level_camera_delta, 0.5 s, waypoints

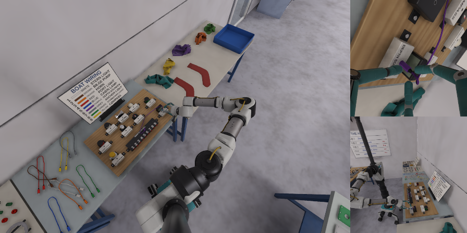R -95 1032 605, -59 67 45, -52 -74 42, 24, tips 0 -19 200, 15 9 199, -16 9 200. Base. Camera 1101, 0 89 46, 100 0 0

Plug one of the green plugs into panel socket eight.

R503474497499500499501t500499500i500501500m500500500 B500500500
